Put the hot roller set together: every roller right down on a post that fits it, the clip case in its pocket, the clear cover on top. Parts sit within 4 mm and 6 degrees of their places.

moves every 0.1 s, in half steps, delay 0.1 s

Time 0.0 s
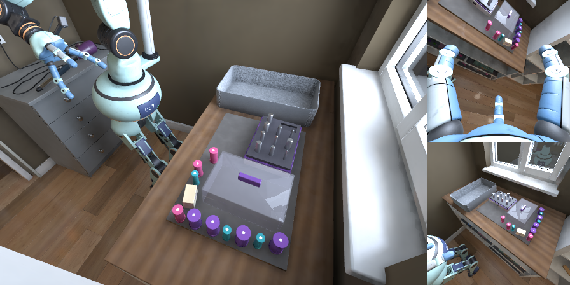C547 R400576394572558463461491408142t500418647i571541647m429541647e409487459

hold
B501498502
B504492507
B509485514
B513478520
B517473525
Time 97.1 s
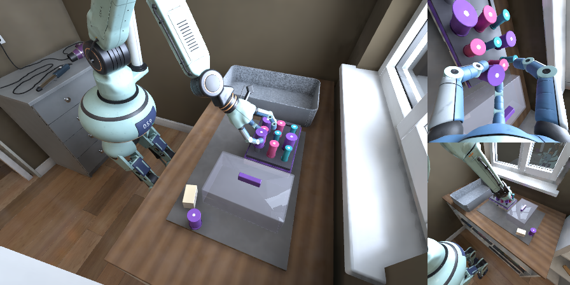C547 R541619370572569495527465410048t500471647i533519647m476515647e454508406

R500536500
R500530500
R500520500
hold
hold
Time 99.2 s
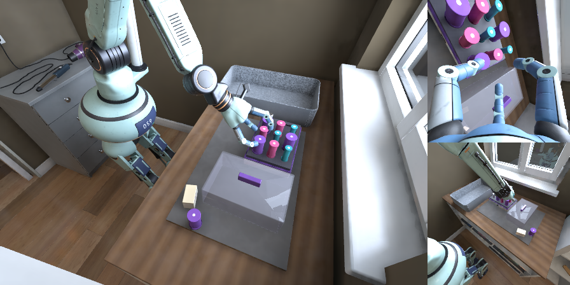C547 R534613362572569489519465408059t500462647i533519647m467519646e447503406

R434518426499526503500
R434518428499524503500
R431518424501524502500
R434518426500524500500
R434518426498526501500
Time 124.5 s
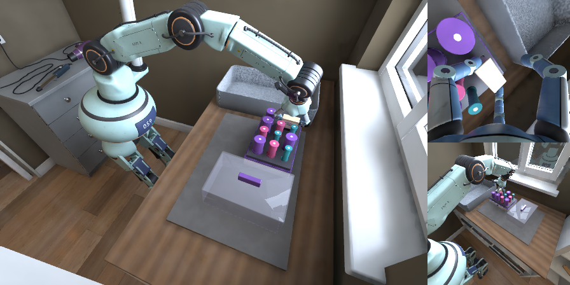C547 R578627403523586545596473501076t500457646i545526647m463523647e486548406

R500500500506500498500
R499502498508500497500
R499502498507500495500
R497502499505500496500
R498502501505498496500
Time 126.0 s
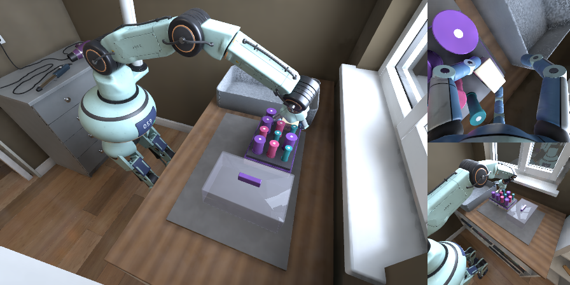C547 R578630403527580553595469499078t500455647i545526647m461522646e486551403

R498500501t500501500m503494499
Rt500503500m505494500
hold
R498498501
R498492501
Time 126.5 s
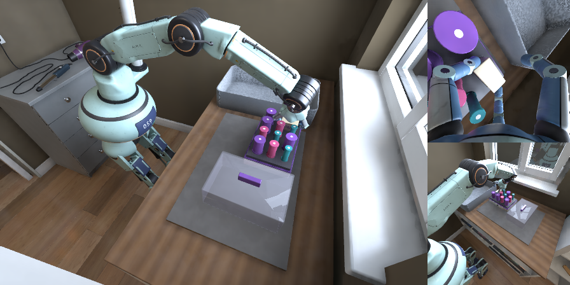C547 R578630403527580553595469499077t500455647i545526647m462521647e486551403

R498486501t500503499m501500499
R498484501t500505499m502500499
R500488500t500506498m502501499
R500494500t500507498m503499499
Rm504497499
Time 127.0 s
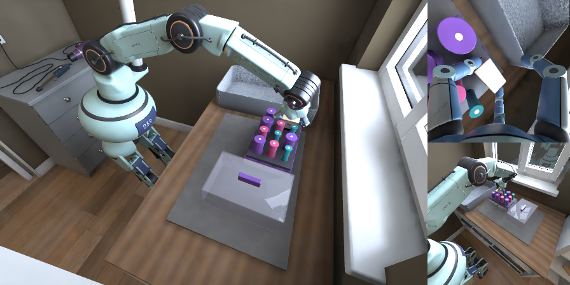C547 R577627403527580553595469499077t500458646i545526647m462525646e485549403

Rm505493499
hold
hold
hold
R497506499499500498500
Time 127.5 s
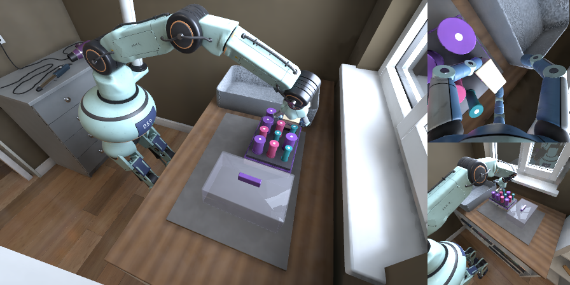C547 R577627403527580553595469499076t500459646i545526647m461524646e485549403

R497510499
R497510499
R500510500
R500510500
R500512500t500497502m502496501
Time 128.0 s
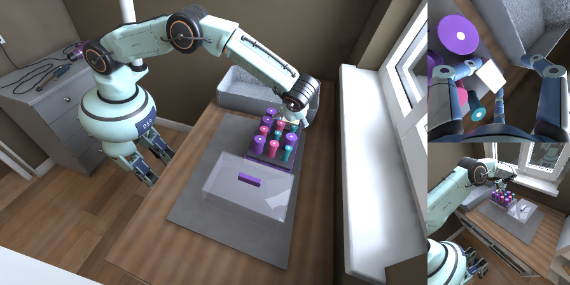C547 R577629403527580553595469499076t500459646i545526647m461524646e485549403

R500498500t500495503m504494501
Rt500494503m505492501
Rm506491500
Rt500502500m505492499
Rt500508497m503494498
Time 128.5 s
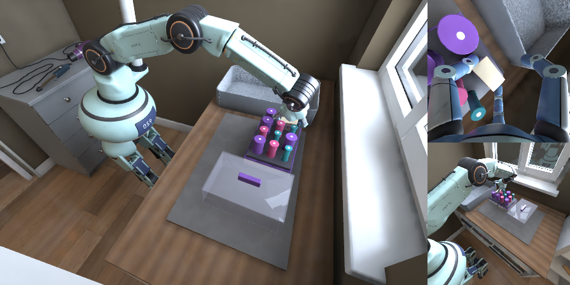C547 R577629403527580553595468499078t500451649i545526647m464519648e485549403

hold
R498498501t500506498m498503499
R497490499t500508497m499504498
R499486498t500509497
R500484500t500509498m502501498
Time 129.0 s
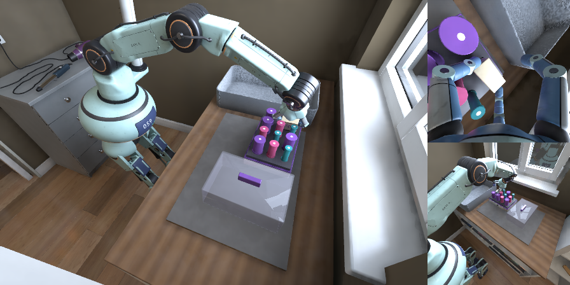C547 R577627403527580553595468499077t500459645i545526647m460525646e485548403

R500488500t500505500m505496499
R500494500t500501502m508491500
hold
hold
hold
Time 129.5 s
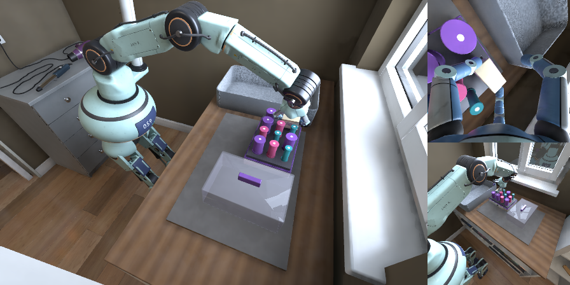C547 R577625403527580553595468499076t500457647i545526647m463524646e485547403

R500502500503500501500
R502504499501498504500
R502504499502498506500
R503504501503500508500
R500504500503500508500
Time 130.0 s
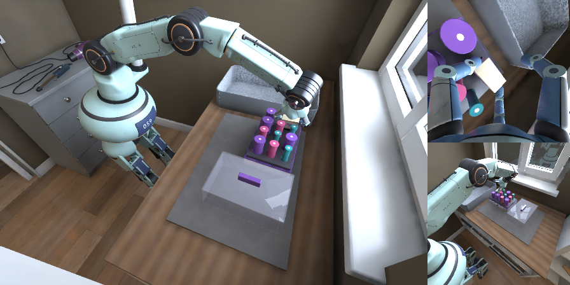C547 R577626403524580555596472499076t500457647i545526647m463523646e486552402

R500506500502498506500
R502508499501498504500
R502508499501498504500
R500510500
R500510500
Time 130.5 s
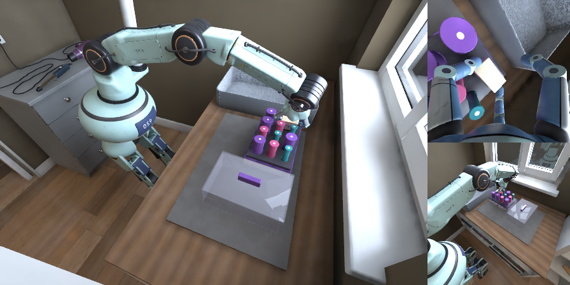C547 R577628403520581556597476501076t500457647i545526647m463523646e488558402

R500510500
R500510500t500499499m500496500
R500510500t500499498m500495500
R498510501m500493501
Rm502492500
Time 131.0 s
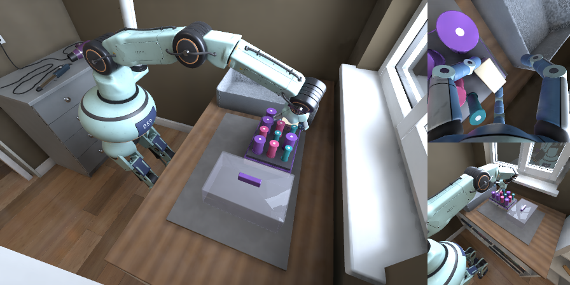C547 R578631403520580556597476501077t500456646i545526647m461523647e488559402

R500498500t500501500m503490500
R498498501m504489499
Rt500501501m502499499
Rt500503502m504499498
Rt500504502m505499498
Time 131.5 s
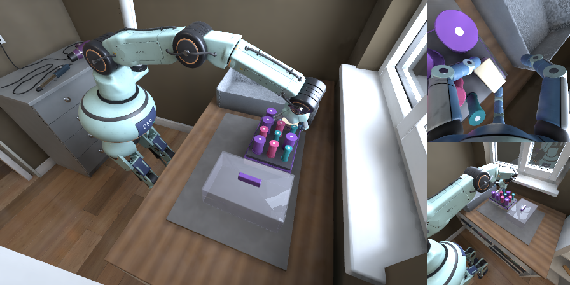C547 R578631403520581556597476501078t500456647i545526647m461523647e488559402

Rt500505502m506496498
Rt500503501m504496499
Rt500501499m501498500
Rt500498499i501501500m498500501
Rt500497499i502501500m496501501
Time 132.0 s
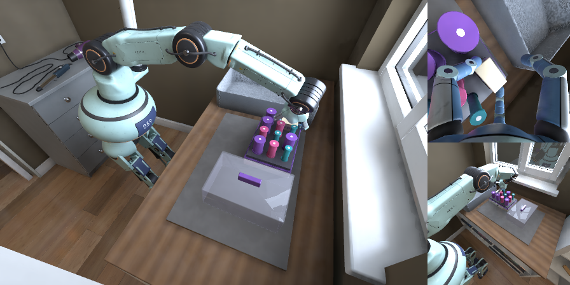C547 R577631403519581556597476501077t500456648i545526647m462525646e488559402

Ri499499500
Ri497498500
Ri496498500
hold
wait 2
R500496500
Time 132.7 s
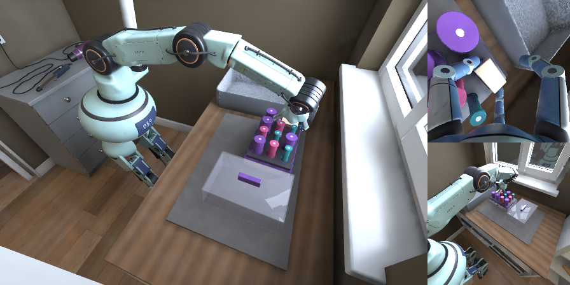C547 R577631403520580556597476501079t500454648i542524647m459525647e488559402

R500480500
R500464500
R500460500t500497500
R500466500
R500480500t500498499m499499500
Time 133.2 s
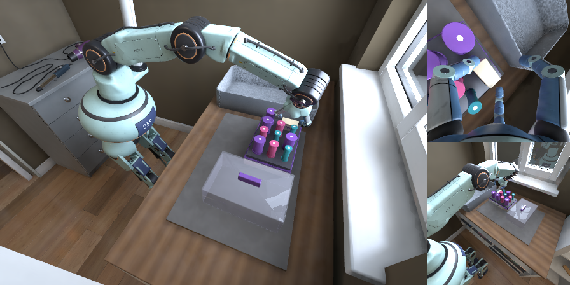C547 R577623403520581556597476501080t500452648i542524647m459525647e487555402

hold
hold
R495480491t500506500i495497500m505497500
R488462483500502500500t500512500i490494500m510494500
R484466478501514497500t500512500i489494500m510494500
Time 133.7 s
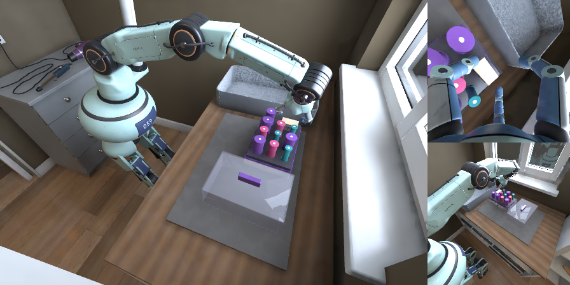C547 R576618401520581556597476500072t500457647i538522647m462522647e486552401

R478484474501524497500t500512500i489494500m511494500
R470492462499532498500t500512500i489494500m511494500
R461498450499536496500t500504499i495497498m505497499
R456498446499536496500t500512497i485491495m514491495
R456498446499536496500t500503499i496497499m504497499
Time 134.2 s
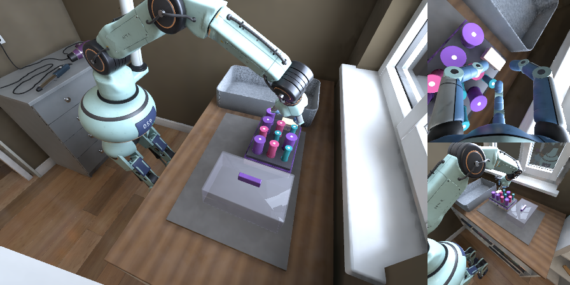C547 R568615390538579548592473472041t500471646i524514646m476514646e475532400

R457500445499536496500t500511496i487492495m513492495
R460500446499534496500t500497501i503502502m497502502
R460498446501536496500t500505499i494497498m506497498
R460498446501536496500t500495503i507504503m494504503
R461500448499536498500i505503502
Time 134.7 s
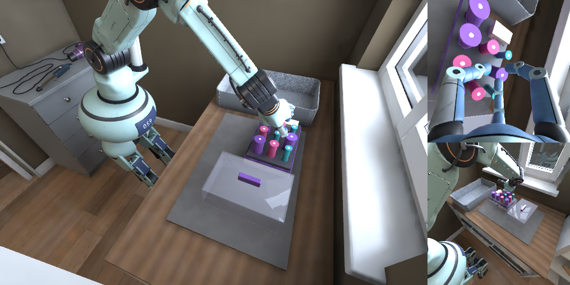C547 R557615375555577532576469443025t500478645i517510644m483510644e464520398

R460500446499536498500
R458500447499536496500
R461498448499536496500
R460498446499536496500
R460500446499536496500
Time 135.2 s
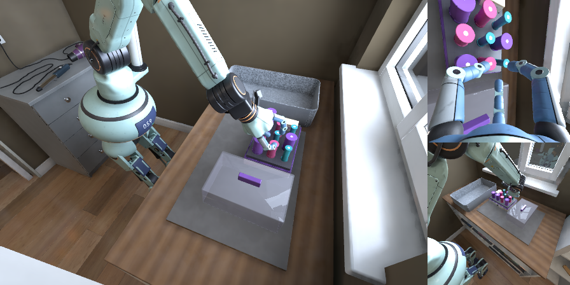C547 R546615359565575511551467421036t500473647i523513646m478513646e456513398

R461500448499536496500
R461500448499536496500
R461500448501536496500
R461500448501536497500
R463500447499536498500
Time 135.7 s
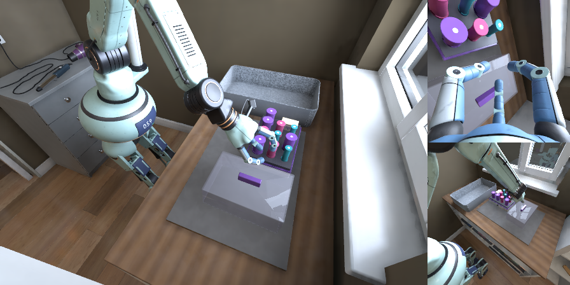C547 R535615344568572488520466408037t500473647i523513646m478513646e450509398

R465500449499536496500
R471502459499532496500
R479506469499526498500
R485520480499516498500
R491530486
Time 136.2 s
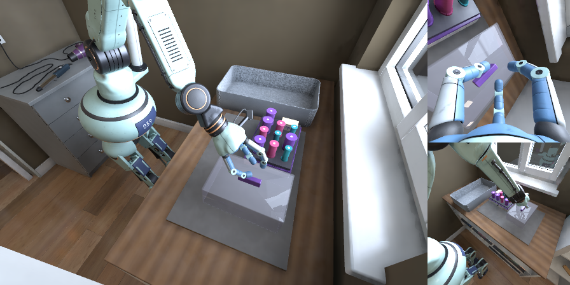C547 R528617334565570471495465406037t500473647i523513646m478513646e449509397

R495522491498502501500
hold
hold
hold
R500518500
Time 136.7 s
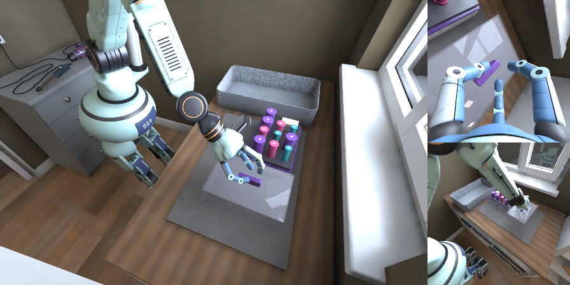C547 R527620332564570470494465407037t500473647i523513646m478513646e450510395

R500536500
R500538500
R501530502
R501516502
R500506500
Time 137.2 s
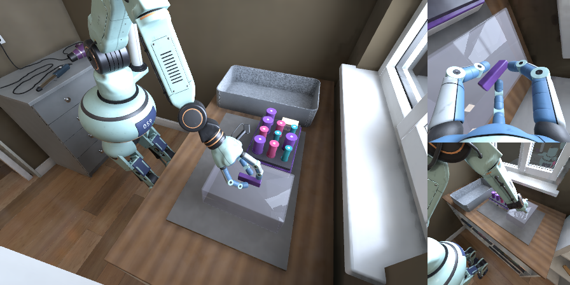C547 R527627333564570470494465407037t500473647i523513646m478513646e453514393

hold
hold
Rt500510500m506496501
hold
Rt500511500m506496501
Rm507496499
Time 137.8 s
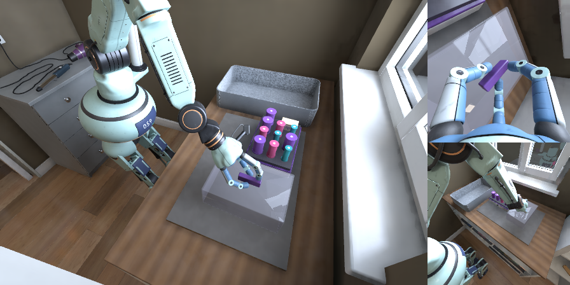C547 R527628332564570470494465407028t500482647i523513646m482510647e453515392

hold
Rt500505499m506497499
Rt500507498m509495498
Rt500509497
Rt500509497m510493496
Rt500509496m512490494
Rt500509495m511489493
Rt500509494m510487493
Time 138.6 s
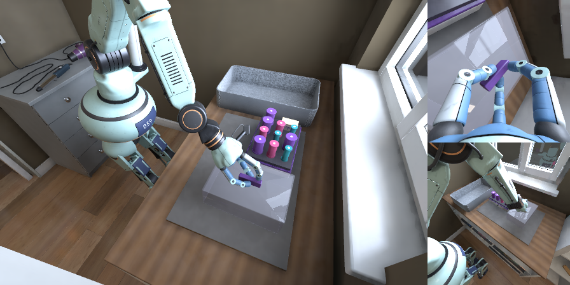C547 R527628332564570469494465407022t500486647i523513646m486510648e453515392

R500494500
R500474500
R500450500
R498432501
R498424501
R500424500
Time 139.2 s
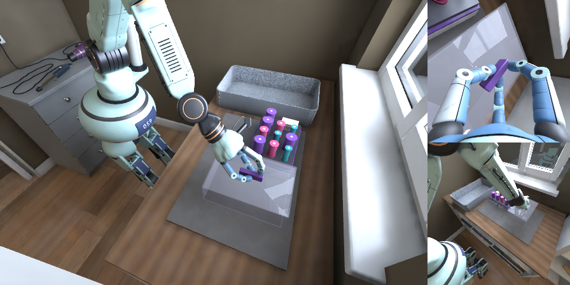C547 R527616333564570470494465407022t500486646i523513646m486509648e448508398

R500428500
R500432500
R500438500
R505442507500496500500
R509452514500492500500
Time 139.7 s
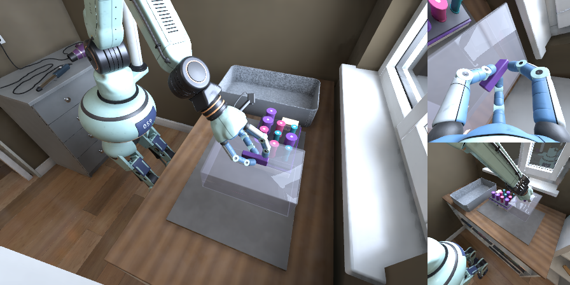C547 R527598333564570470495465407022t500486646i523513646m486509648e441501405

R514468521500482500500
R515484524500474500500
R517496526500470500500
R519498531502468499500
R520500533502468499500
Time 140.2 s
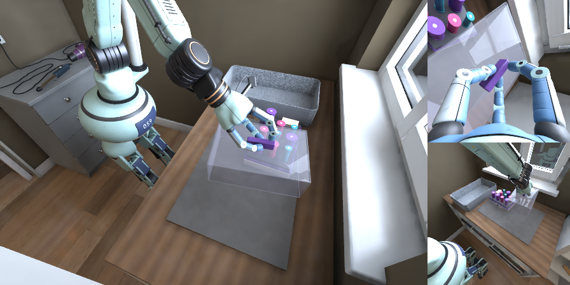C547 R532592340569571484515464408022t500486646i523513646m486509648e441501405

R522498533500470500500
R522500533500470500500
R522498533502470499500
R519498531502470499500
R520498533500468500500
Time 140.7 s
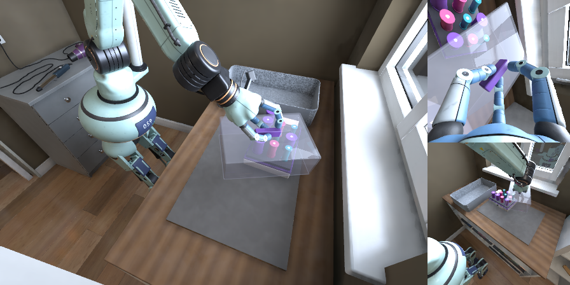C547 R538592349571571505540465416022t500486646i523513646m486509648e445504402

R522498533499468498500
R522500533502470499500
R522500533502470499500
R522500533500470500500
R522498533500470500500
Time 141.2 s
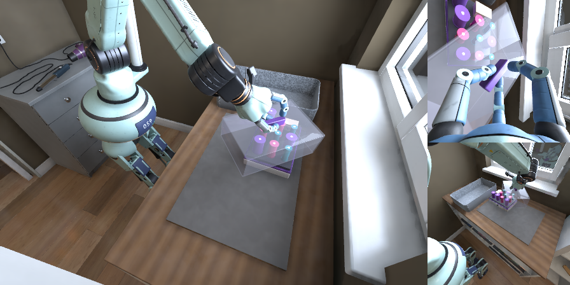C547 R544592359566570525563465431022t500486646i523513646m486508648e450508399

R522498533502470499500
R524498532502468499500
R524500532500470500500
R522500533500470500500
R523498534500470500500
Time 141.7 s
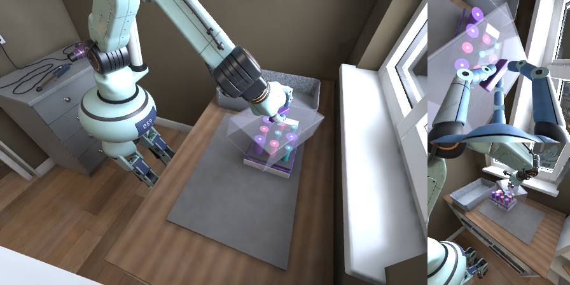C547 R550592369556571543580465452022t500486646i523513646m486509648e457515396

R524498532502470499500
R524498532502470499500
R524498532500470500500
R522498533500470500500
R522500533502470499500
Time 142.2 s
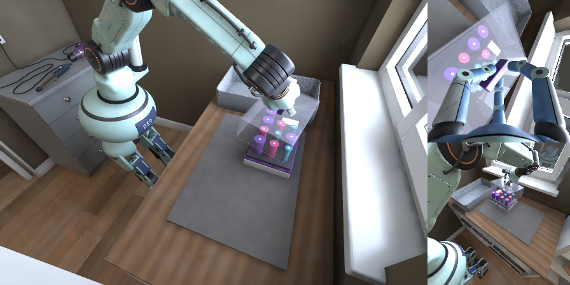C547 R556592378541571557591466477022t500486646i523513646m486509648e466525394

R521500529502470499500
R516506522500478500500
R509512514499490498500
R505508509501496497500
R501502502
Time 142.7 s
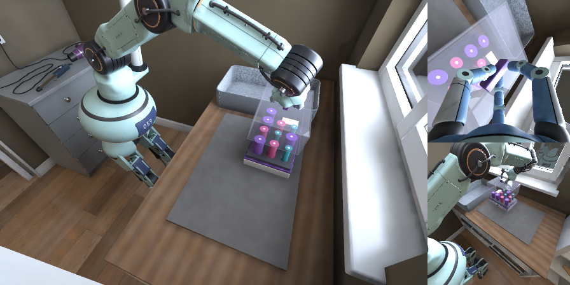C547 R560594384530571564594465495022t500486646i523513646m486508648e472533393

hold
hold
R498506501499504496500
R498518501498506494500
R496530501496506495500
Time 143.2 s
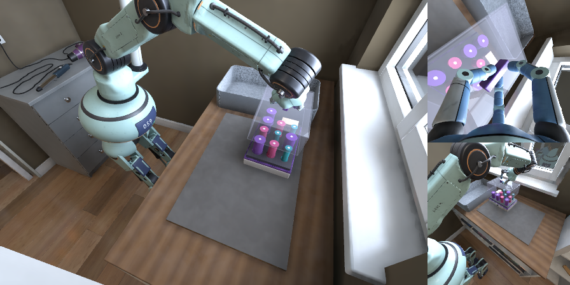C547 R560596385532570564593463493022t500486646i523513646m486509648e471532393

R498540501496506495500
R498548501
R497554499
R499550498
R500540500
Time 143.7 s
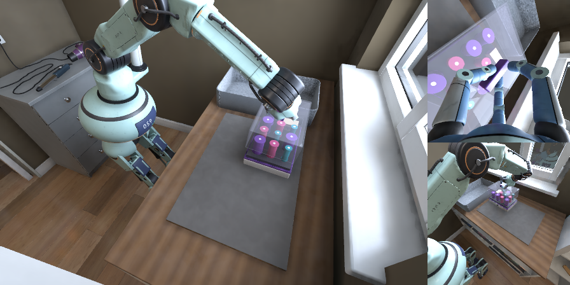C547 R560608385536570562591461491022t500486646i523513646m486508648e472534393

R498522501
R498506501
hold
hold
R500500500
R500504500499500498500
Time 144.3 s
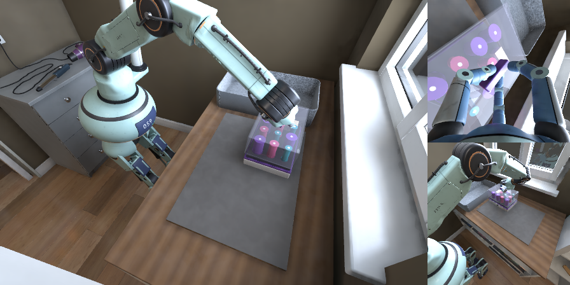C547 R560613385536570561591461491022t500486646i523513646m486508648e472535392

R498508501
R498510501499500498500
R500510500
R500508500
R500508500
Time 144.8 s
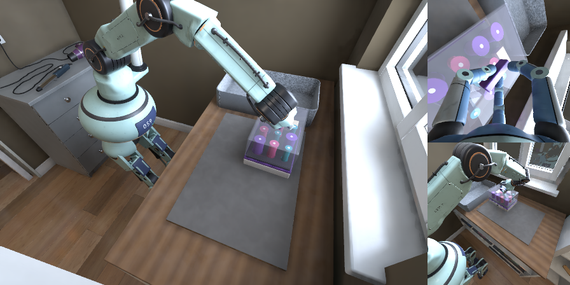C547 R560615385537570561591459491022t500486646i523513646m486508648e472535392

R500510500
R499510498
R499508498
R500506500
hold
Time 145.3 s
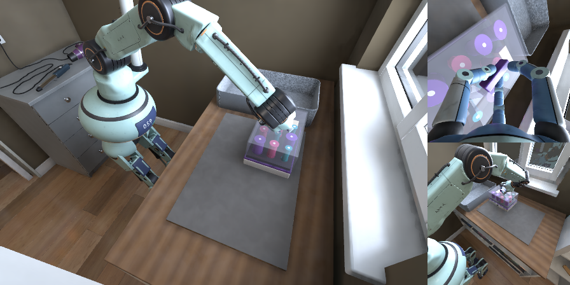C547 R560618385537570561591459491022t500486646i523513646m486509648e473537392

R500502500
hold
R500502500
Rt500500501m501499499
Rt500499500m500499500
Rt500498500i502501500m498501500
Rt500496499i504502500m497501500
Rt500487500i509505500m487506499
Rt500479500i512507500m481509498
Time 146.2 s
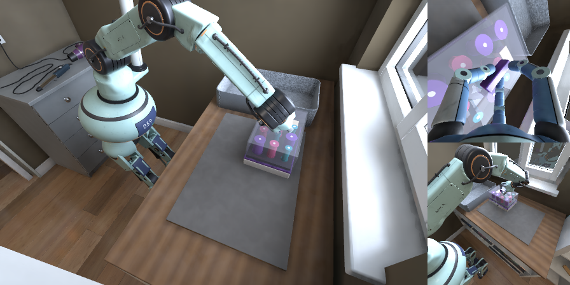C547 R560618385537570561591459491031t500481646i526515646m483512648e473537392

R500500500t500484500i508505500m486507498
Rt500485501i501501500m493503499
Rt500487502i496498500
Rt500487503
Rt500495502m503498499
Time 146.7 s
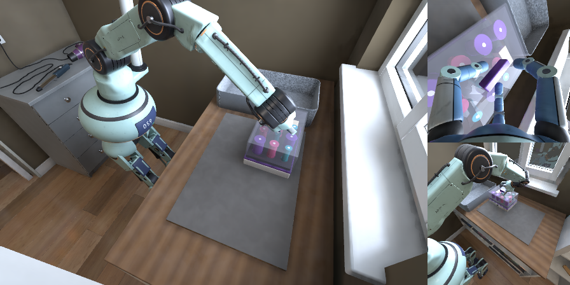C547 R560618385537570561591459491051t500470644i531518647m470518647e473537392

Rt500501501i495497498m508495498
Rt500502501i495497498
Rt500494503i501500501m498501501
R503492501t500491503i503501501
R503470501t500489503
